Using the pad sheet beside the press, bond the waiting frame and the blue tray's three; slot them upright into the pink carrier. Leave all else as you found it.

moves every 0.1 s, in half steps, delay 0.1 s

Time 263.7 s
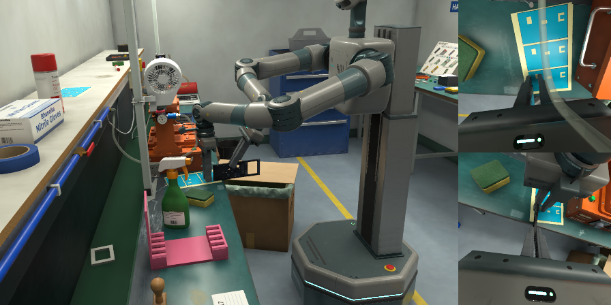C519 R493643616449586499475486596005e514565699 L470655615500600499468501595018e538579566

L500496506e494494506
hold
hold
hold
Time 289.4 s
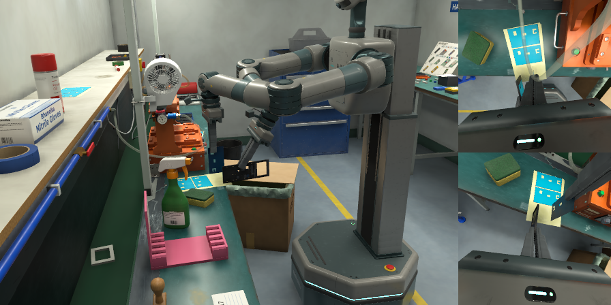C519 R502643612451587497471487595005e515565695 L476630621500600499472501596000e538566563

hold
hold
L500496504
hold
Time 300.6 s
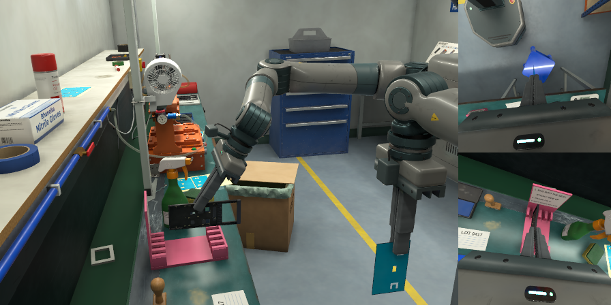C519 R472620484445584500480487597005e529550566 L566601401501600500515500401000e618556338

R451510491496502500500
R445514490
R447520492496500500500
R457528493496500500500
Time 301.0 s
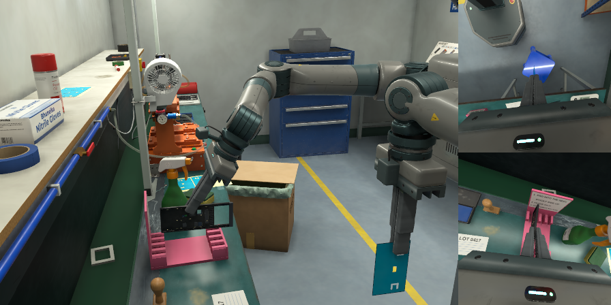C519 R465621483446584499481488597005e529552564 L566601401500600500515500401000e618556338

R470536496
R484542499
R492540501e499522484
R498536500e501520492
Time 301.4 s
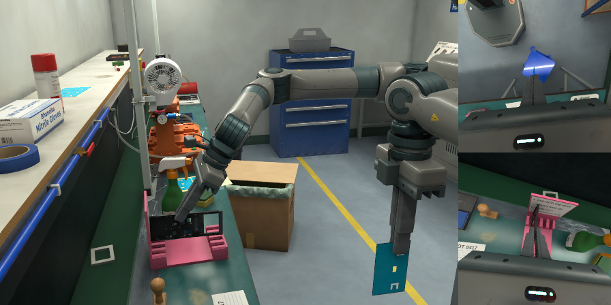C519 R459627482446584498481490598005e529557561 L566601401501600500515500401000e618556338

R498532502 Le496502502
R500532502
R500530502
R500530502500500500500
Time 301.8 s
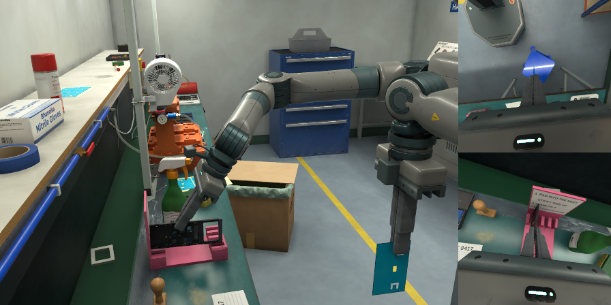C519 R459632482446584498481490598005e529560560 L566601401500600500515500401000e618556338

R502530502500500498500
R502530502e501514490
R502528502500500496500
R502526502
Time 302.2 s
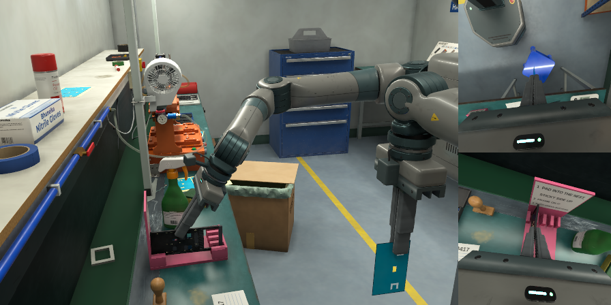C519 R459638482446584498481490598005e529563559 L566601401500600500515500401000e618556338

R502520504
hold
hold
R502502504502500500500
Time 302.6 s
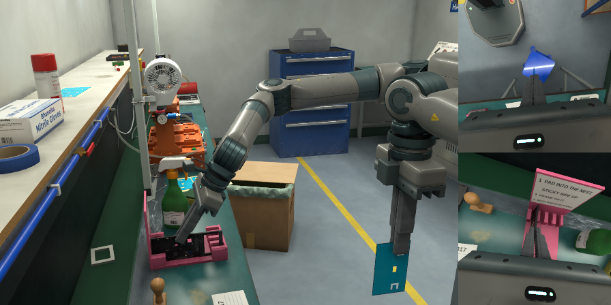C519 R459641481448585498481490598005e529564559 L566601401500600500515500401000e618555338

hold
hold
hold
R502500504500500500510
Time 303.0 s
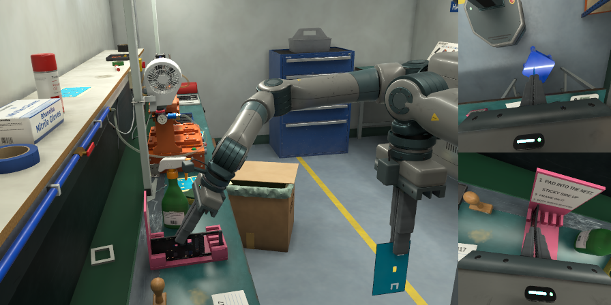C519 R459641481448585499481490598005e529564558 L566601401501600500515500401000e618555338

R502500504500500500509
hold
hold
hold
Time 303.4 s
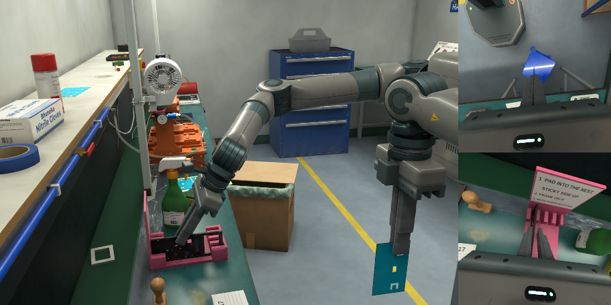C519 R459642482448586499481490598014e529565558 L566601401501600500515500401000e618555338

hold
R502494502
R502480502
R504460502
R510442503
